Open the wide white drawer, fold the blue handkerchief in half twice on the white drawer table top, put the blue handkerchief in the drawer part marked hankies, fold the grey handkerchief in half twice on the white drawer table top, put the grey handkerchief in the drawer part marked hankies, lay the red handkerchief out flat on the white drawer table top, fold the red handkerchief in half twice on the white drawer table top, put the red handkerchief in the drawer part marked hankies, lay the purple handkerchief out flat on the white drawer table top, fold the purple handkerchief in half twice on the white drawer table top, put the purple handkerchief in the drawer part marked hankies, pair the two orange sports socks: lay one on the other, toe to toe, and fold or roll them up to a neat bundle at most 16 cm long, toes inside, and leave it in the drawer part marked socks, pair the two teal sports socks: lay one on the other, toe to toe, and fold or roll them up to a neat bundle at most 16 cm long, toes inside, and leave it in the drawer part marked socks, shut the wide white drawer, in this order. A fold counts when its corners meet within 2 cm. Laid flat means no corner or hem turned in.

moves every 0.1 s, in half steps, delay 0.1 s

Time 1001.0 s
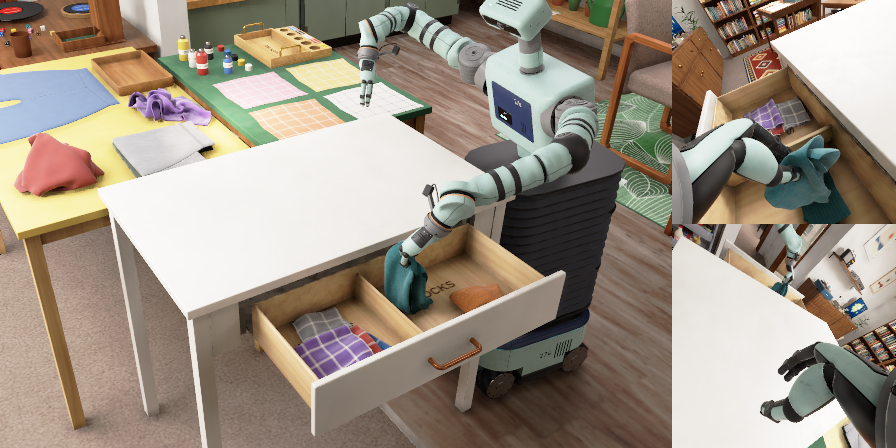C533 R527722756500600500479500402040t513513605i518566605m504565605e562687844 L545749591494590544575475561004t511474606i518458605m504457607e634689614

hold
hold
hold
hold
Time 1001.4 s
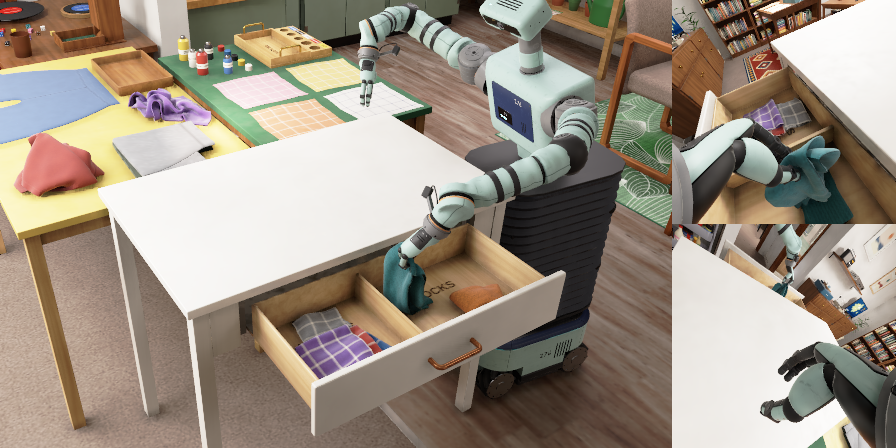C533 R527722756500600500479500402040t513513605i518566605m504565605e562687844 L545749591494590543575476561004t511474606i518458605m504457607e633690614

hold
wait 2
L498498499495500506500
L492498498490498511500
L487498496486496515500
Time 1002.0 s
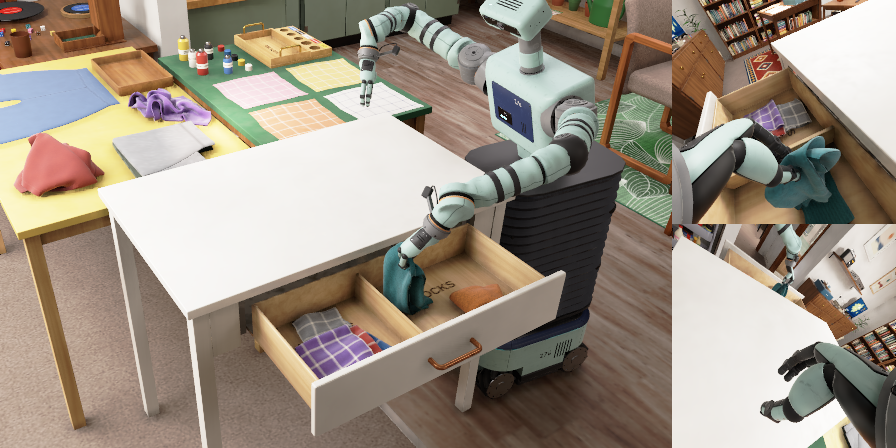C533 R527722756500600500479500402040t513513605i518566605m504565605e562687844 L544750591492590542576478562004t511474606i518458605m504457607e634690614

L483498494484496519500
L482504496487498518500
L481512497488500514500
L486518497490502511500e482510504
